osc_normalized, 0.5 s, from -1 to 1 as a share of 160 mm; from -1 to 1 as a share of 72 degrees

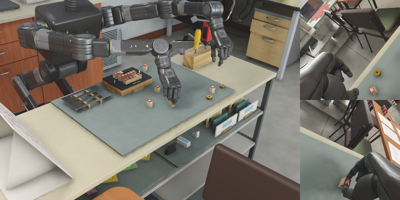R 704 67 41, 0 0 -100, 96 -29 0, 8, tips 15 30 124, 15 63 126, 6 43 74, -10 41 65, -22 39 59. L 748 294 165, 1 0 -100, -94 35 -1, 15, tips 15 -26 124, 15 -68 125, 6 -43 74, -10 -41 66, -22 -39 59. Base. Camera 1498 -897 793, -59 62 -52, 70 71 4

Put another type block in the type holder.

[-0.002, 0.000, 0.118, 0.000, 0.000, 0.000, 1.00, 0.013, 0.081, -0.026, 0.018, -0.080, -0.030, 0.001, 0.000, -0.017, 0.000, 0.000, -0.017, 0.000, -0.001, -0.013, 0.000, 0.000, 0.000, 0.000, 0.000, 0.000, 0.69, 0.000, 0.000, 0.000, 0.000, 0.000, 0.000, 0.000, 0.000, 0.000, 0.000, 0.000, 0.000, 0.000, 0.000, 0.000, 0.000, 0.000, 0.000]
